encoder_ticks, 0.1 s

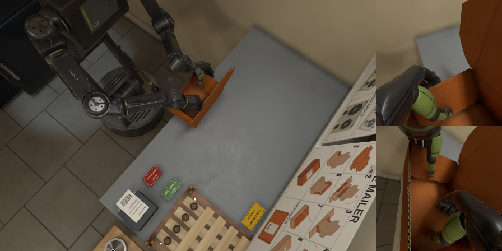R joints 68 17 -89 70 73 -44 -3, 545 11 819, -3 -5 -100, 54 84 -6, 51, tips 15 14 124, 21 80 125, 4 80 125, -13 81 122, -27 83 109. L joints 25 6 -35 93 -27 -104 117, 530 171 840, 46 -4 -89, -9 -100 0, 48, tips 17 -4 124, 21 -67 125, 4 -68 125, -13 -68 122, -28 -69 109. Torso joints 449. Base. Camera 802 -403 1982, -17 27 -95, 80 60 3
2817,2247,1034,2848,2879,1551,2012,51,15,14,124,21,80,125,4,80,125,-13,81,122,-27,83,109,2331,2119,1652,3102,1742,867,3381,48,17,-4,124,21,-67,125,4,-68,125,-13,-68,122,-28,-69,109,449,0,0,2048

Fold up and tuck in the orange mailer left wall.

2812,2236,1022,2827,2878,1537,2009,53,15,14,124,21,82,126,5,81,125,-12,80,121,-27,83,109,2327,2119,1651,3087,1740,882,3389,43,15,-6,124,21,-62,125,4,-62,125,-13,-62,122,-28,-64,109,448,0,0,2048
